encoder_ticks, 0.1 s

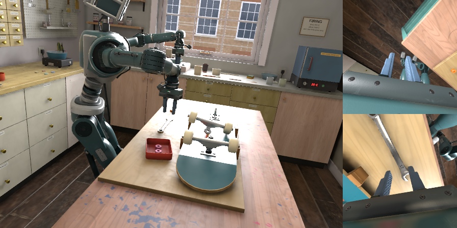R joints 103 62 -114 128 -93 77 14, 351 -242 82, 0 -1 -100, -77 64 0, 40. L joints 100 51 -86 80 -85 104 -147, 519 329 233, -1 0 -100, 5 -100 0, 26. Torso joints 416. Base. Camera 48 -1445 492, 24 91 -32, 97 -22 10
3225,2756,748,3501,994,2924,2207,40,3191,2626,1071,2958,1076,3226,372,26,416,0,0,2048

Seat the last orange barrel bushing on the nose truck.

3197,2628,783,3447,1014,2909,2324,40,3191,2627,1071,2959,1076,3225,372,26,416,0,0,2048
